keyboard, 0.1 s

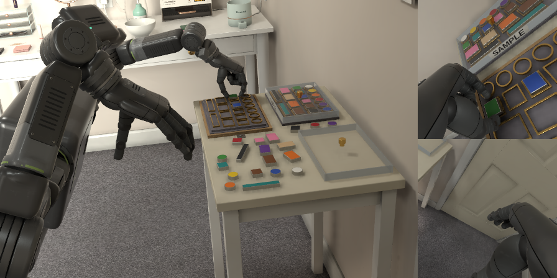R -130 421 836, 0 100 0, 100 0 2, 96, tips 15 -12 123, 21 106 124, 4 106 125, -13 107 122, -28 104 102. L 25 647 1649, 2 100 0, -99 2 -10, 17, tips 15 -26 124, 15 -72 125, 6 -44 67, -10 -41 60, -21 -40 54. Base. Camera 684, -4 44 90, 100 8 0

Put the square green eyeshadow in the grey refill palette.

L> a1 r4 s4 z4 thumb 0 2 1 index 0 -2 0 middle 0 -1 3 ring 0 0 2 little 0 1 1
